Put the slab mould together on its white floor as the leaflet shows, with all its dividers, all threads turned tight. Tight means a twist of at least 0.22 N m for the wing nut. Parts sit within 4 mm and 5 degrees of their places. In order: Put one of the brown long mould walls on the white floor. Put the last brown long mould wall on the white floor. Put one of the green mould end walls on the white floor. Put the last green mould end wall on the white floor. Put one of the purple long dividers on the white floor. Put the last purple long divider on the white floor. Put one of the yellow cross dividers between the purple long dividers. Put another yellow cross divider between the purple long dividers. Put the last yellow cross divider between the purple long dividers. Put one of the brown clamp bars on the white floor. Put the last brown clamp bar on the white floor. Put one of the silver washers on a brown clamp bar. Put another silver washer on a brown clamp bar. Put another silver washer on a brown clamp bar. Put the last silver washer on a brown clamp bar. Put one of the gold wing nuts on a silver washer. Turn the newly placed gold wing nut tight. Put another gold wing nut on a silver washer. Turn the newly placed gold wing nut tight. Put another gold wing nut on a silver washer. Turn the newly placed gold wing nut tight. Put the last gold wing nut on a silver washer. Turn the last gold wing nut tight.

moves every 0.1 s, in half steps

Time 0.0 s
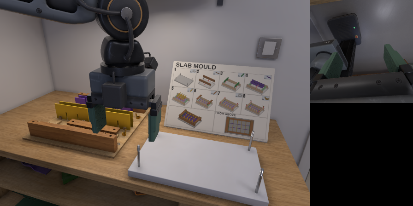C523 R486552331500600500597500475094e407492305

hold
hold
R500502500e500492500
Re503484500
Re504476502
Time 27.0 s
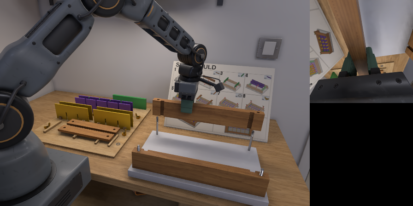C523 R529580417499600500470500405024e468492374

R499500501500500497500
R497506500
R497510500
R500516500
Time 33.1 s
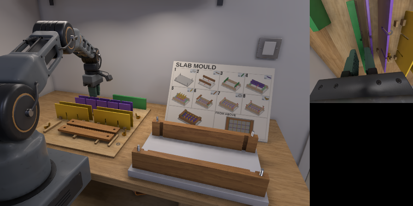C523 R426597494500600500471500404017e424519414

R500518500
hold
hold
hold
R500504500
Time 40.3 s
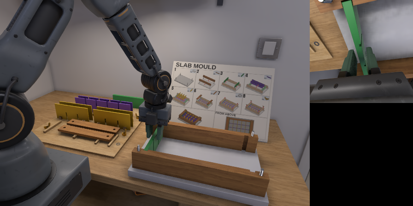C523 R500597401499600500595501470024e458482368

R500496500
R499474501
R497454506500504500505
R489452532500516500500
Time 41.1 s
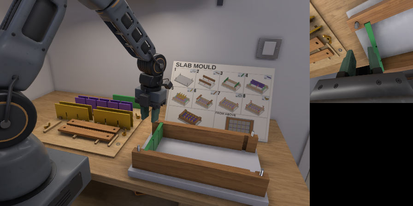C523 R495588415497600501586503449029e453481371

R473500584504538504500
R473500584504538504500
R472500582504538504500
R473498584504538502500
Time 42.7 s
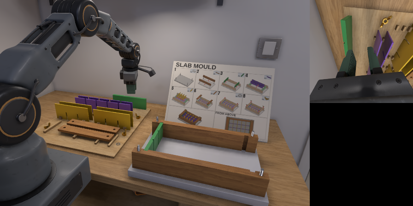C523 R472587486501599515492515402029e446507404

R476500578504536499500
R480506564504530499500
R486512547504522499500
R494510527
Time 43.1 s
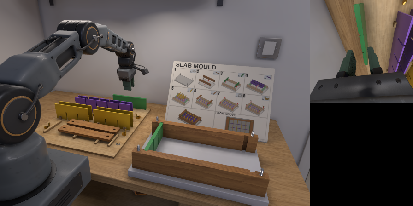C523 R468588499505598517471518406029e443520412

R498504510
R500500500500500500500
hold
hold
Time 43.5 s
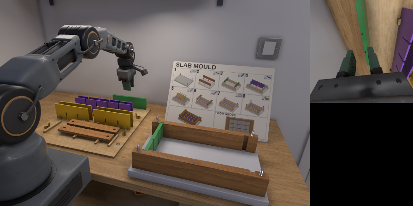C523 R468589501505598517470518406029e443522413

R500516500
R500534500
R500546500
R500544500
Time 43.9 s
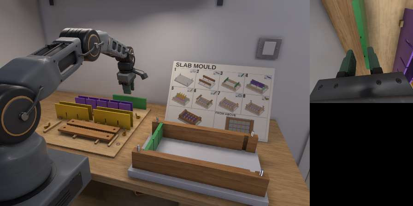C523 R468595501505598517470518406029e443525413

R500542500
R500542500
R500540500
R500536500
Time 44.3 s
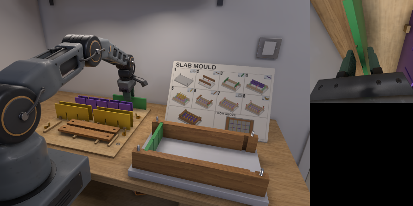C523 R468603501505598517470518406029e443529415

R500522500
hold
hold
R500498500500502500471
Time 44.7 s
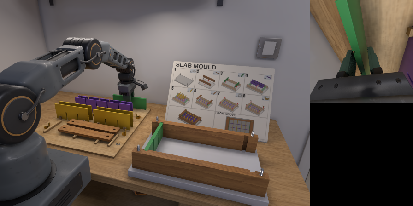C523 R468606501505598517470518406029e444531415

hold
hold
hold
hold
hold
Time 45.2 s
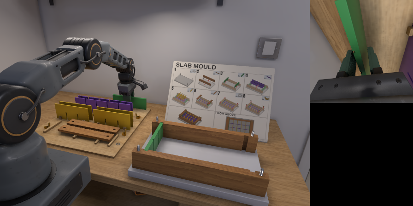C523 R468606501506598517469518407029e443531415

hold
hold
hold
hold
R501496499
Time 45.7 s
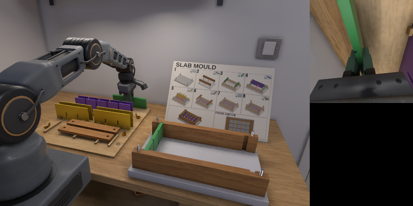C523 R468606501506598517469518407012e443531415

R503474494500498500500
R505446487500496500500
R514428465500490500500
R523424442499482501500
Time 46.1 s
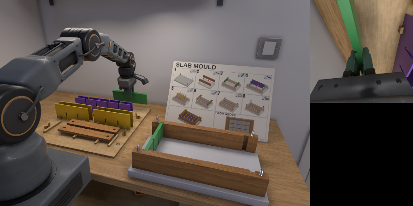C523 R469597497505598517472518406012e444521412

R532428425497478503500
R535432417496476501500
R537438413497474500500
R540442413497474500500
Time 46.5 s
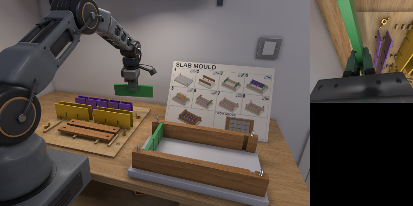C523 R476583481502599517489517402012e447501400

R544448412496474501500
R551456410494472500500
R560466411494470500500
R564474412494468500500
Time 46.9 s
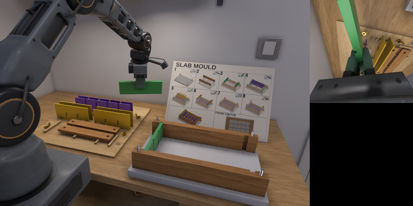C523 R486574462499599514509514401012e450490388

R571486414494468500500
R573494417496468498500
R578502419496468498500
R579508420496470498500
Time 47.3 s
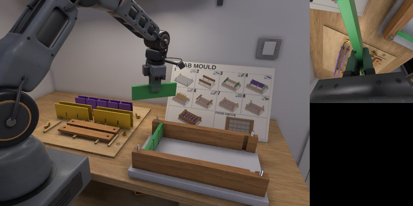C523 R502572444496599511532511406012e455487380

R580512422496470498500
R579512423496468498500
R582510423497468497500
R579512423497470497500
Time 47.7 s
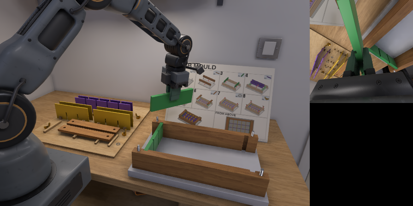C523 R516574430495600508550509414012e463489375

R579512423496470498500
R580512425496468498500
R582512423497468497500
R580510422499468496500
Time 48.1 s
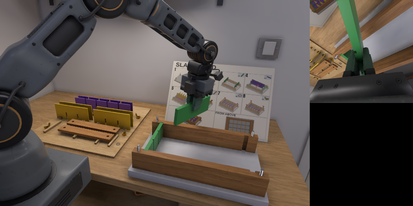C523 R536577412495600504571507429012e472493370

R579510423497470497500
R579512423496470496500
R580512425496470496500
R579510423499468496500
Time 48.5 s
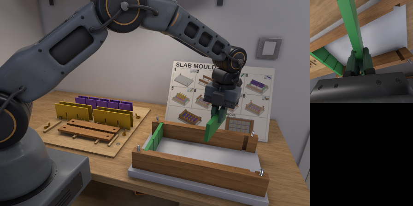C523 R552580396497600502585503447012e481500365

R580510425499468496500
R577512427499470496500
R562518441497476497500
R543520458499484499500
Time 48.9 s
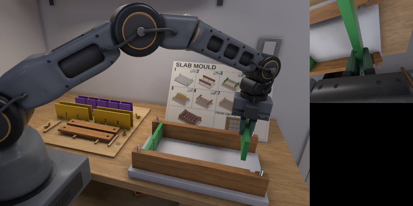C523 R568583381499600501594501466012e490510359

R522514480500490497500
R507504493
hold
hold
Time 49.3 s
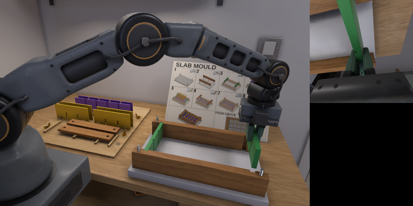C523 R571584378500600501595500470012e492513358

R500508500
R500514500500502500500
R500520500
R500522500
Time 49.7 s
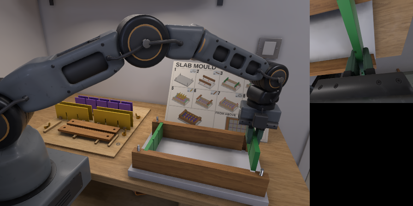C523 R571587378500600501595500469012e492514358

R499532501
R500544500
R500550500
R500550500
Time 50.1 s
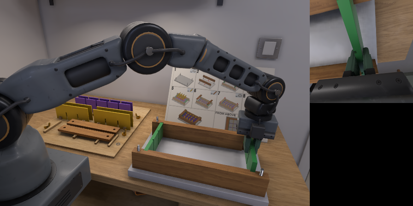C523 R571596378500600501595500469012e494518359

R500540500
R500530500
R500514500
hold
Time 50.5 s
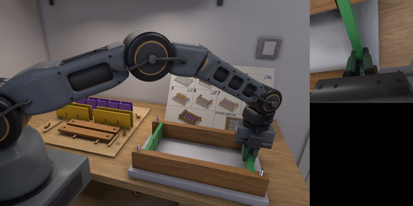C523 R571602378500600501595500469012e495521359

hold
R500502500500500500512
hold
hold
hold
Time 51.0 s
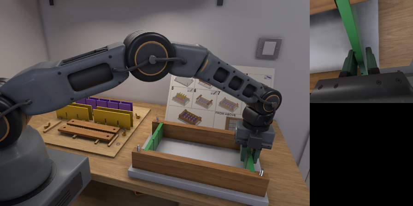C523 R571602378500600501595500469024e495521359

hold
hold
R500486500
R500464500
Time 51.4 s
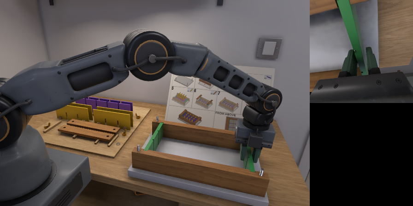C523 R571600378500600501595500469024e495521359

R490442507500502500496
R474434516500508500500
R452444533500516500500
R430470548500522500500
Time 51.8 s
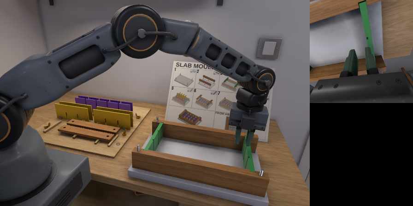C523 R564589383501600501592500462020e490510360

R414488557499526501500
R408494559499528501500
R406492561501530501500
R408492559501530501500
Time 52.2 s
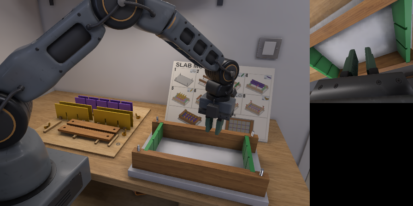C523 R547587394500600500584500446020e479497365

R411494559500528500500
R409494561500528500500
R409494561501528501500
R409492561501528501500
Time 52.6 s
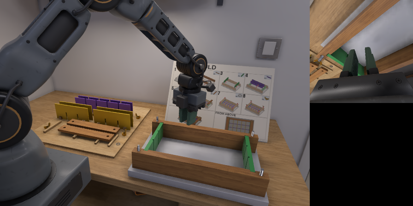C523 R525586408501600500569500428020e468489369

R411494559500530503500
R409494558500530503500
R408494559500528500500
R409492561500528500500
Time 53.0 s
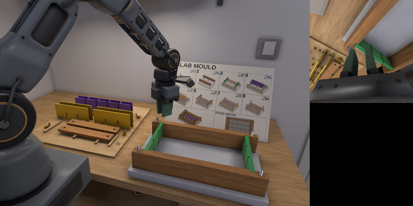C523 R506585420501600500552500415020e458485373

R409492561501530501500
R409494561501530501500
R409494558500528500500
R409494561500528500500
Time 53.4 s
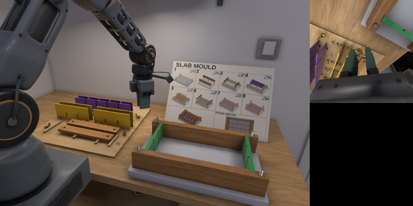C523 R487583433501600500533500406020e450483377

R412494561501528501500
R413494565501530501500
R416496568501530501500
R420498573501528501500
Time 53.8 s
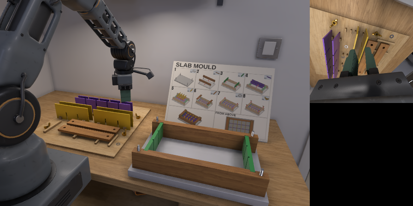C523 R471582445500600500515500401020e442483383

R424500577501528501500
R427502580499528501500
R431502584500530500500
R435504586501528501500
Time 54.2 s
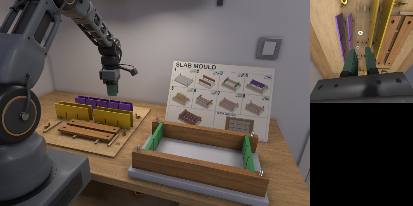C523 R453582464500600500491500400020e436489392

R441504586501528501500
R441504586500528500500
R448508577500524500500
R462514556503516500500
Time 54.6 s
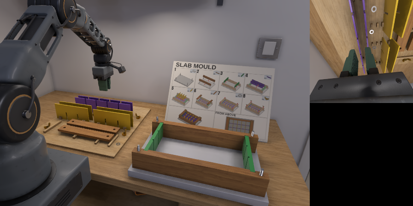C523 R441584481500600499473499404020e432500403

R480514532503510500500
R492508512
hold
hold
hold
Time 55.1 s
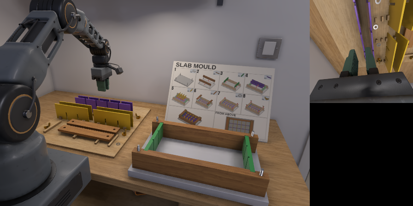C523 R440585483500600500470500405020e431504406

hold
R500516500
R503534500
R503544500
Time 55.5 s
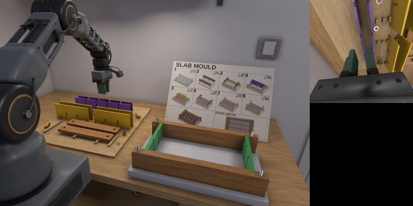C523 R440590483500600500470500404020e431505407

R503544500
R499544499
R500542500
R500540500
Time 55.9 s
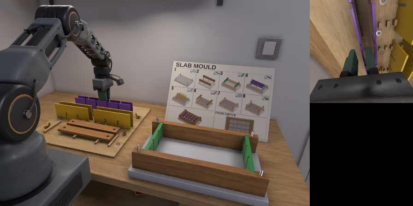C523 R440598483500600500470500404020e431509409

R500534500
R500520500
R500506500
hold
R500500500500500500480
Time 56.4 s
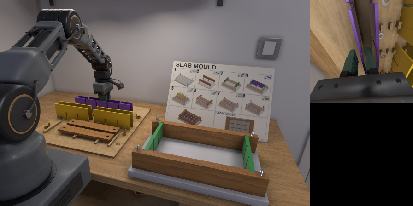C523 R440603483500600500470500404020e431511410

hold
hold
hold
hold
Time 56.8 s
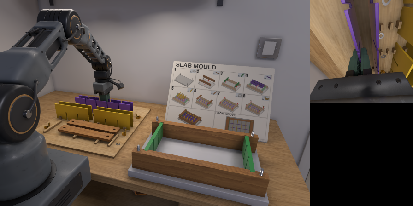C523 R440603483500600500471500404004e431511410

hold
R500496500
R501476499
R506452497
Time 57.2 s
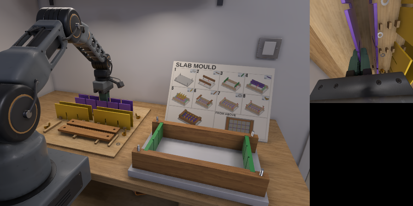C523 R440600483500600500470500404004e431510410

R532438487
R561436477
R582442469
R589450465
